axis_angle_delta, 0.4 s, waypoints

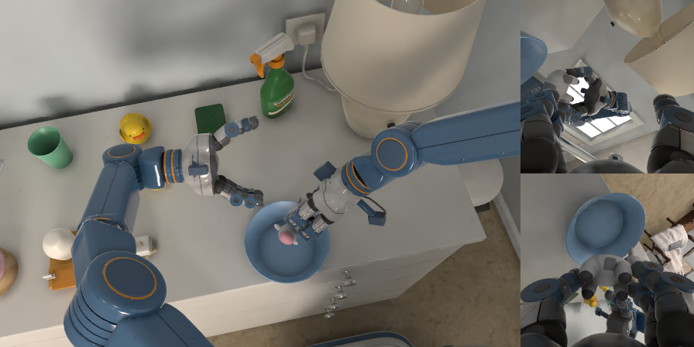R 436 98 144, 0 59 -81, -70 58 42, 51, tips 0 -37 116, 15 36 117, -15 36 118. L 529 185 186, -15 -99 -2, 76 -13 64, 112, tips 0 68 116, 15 -66 118, -15 -67 117. Camera 173 194 898, 42 -3 -91, -19 -98 -6

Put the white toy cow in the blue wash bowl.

right position: -1.7 3.7 -1.9; rotation: -0.98 -0.04 0.18 27.8; gripper: 3.6; thumb: 0.0 0.3 -0.1; index: 0.0 -0.3 0.0; middle: 0.0 -0.2 0.0
left position: 0.0 0.0 0.0; rotation: -0.87 -0.35 -0.34 0.1; gripper: 11.2; thumb: 0.0 0.0 0.0; index: 0.0 0.0 0.0; middle: 0.0 0.0 0.1
